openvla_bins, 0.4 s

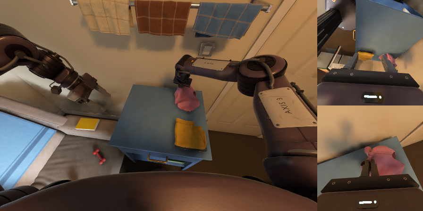R 177 -148 783, 22 12 97, 92 32 -24, 4. L -236 -17 467, 50 51 70, -2 -80 60, 70. Base. Camera 671, 0 -60 -80

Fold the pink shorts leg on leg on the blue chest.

128 116 112 128 128 128 0 128 116 112 128 128 128 162 128 128 128
